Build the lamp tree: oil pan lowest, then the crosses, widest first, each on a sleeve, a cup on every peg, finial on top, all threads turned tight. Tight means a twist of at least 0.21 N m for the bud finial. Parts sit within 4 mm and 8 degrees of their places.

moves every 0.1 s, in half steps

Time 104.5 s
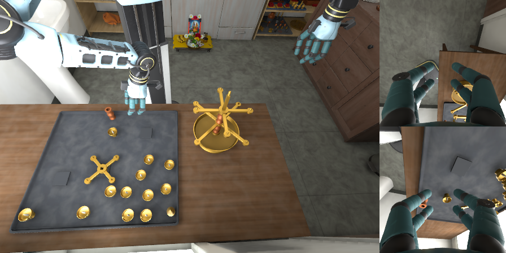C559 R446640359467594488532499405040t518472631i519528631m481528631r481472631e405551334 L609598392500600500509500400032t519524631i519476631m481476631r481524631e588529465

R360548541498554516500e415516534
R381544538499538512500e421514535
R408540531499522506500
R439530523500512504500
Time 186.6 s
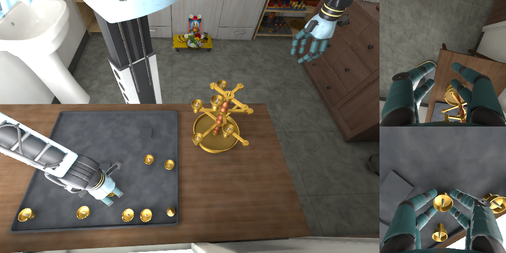C559 R437663284500600500574500433021t519483631i519520631m481518631r481482631e393549306 L606598393500600500525500403032t519524631i519476631m481476631r481524631e574529462

R500500502t499505500i500496500m500495500r500505500
Rt499500500i500496500m500499500r500505500
Ri500496500m500501500r500501500
Ri500496501r500499500
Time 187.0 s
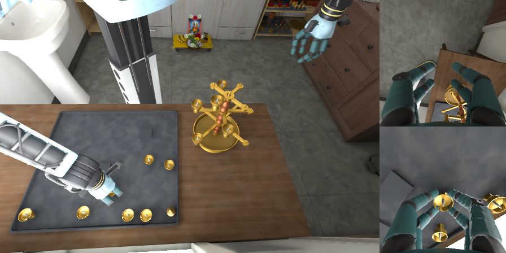C559 R437664284500600500574500433015t518485631i519516631m481517632r481485631e393549306 L606598393500600500525500403032t519524631i519476631m481476631r481524631e574529462

Rt500501500i500500501m500497499r500502499
Rt500505498i500496498m500492497r500508497
R498494502t500507498i500492496m500488496r500512496
R498486502i500491496
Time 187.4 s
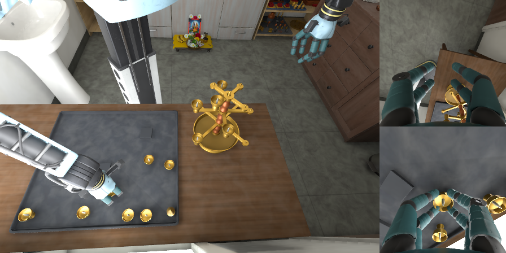C559 R437664284500600500574500433012t518486630i519515631m481516631r481487631e393549306 L606598393500600500525500403032t519524631i519476631m481476631r481524631e574529462

R500472502
R502462504t500505498
R508456513i500491497
R521454527r500510496
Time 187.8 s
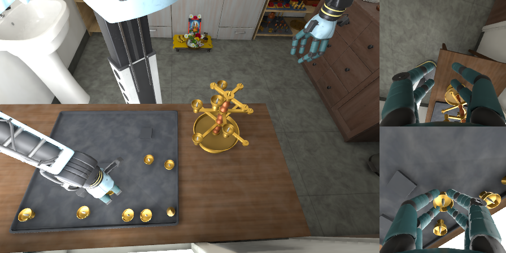C559 R437658284500600500574500433011t519487630i519514630m481515631r481487631e390547307 L606598393500600500525500403032t519524631i519476631m481476631r481524631e574529462

R540456553t500505498
R561458578t500506498i500490496m500488496r500511496
R580462600t500507497i500488495m500487495r500513495
R592464618e536508484
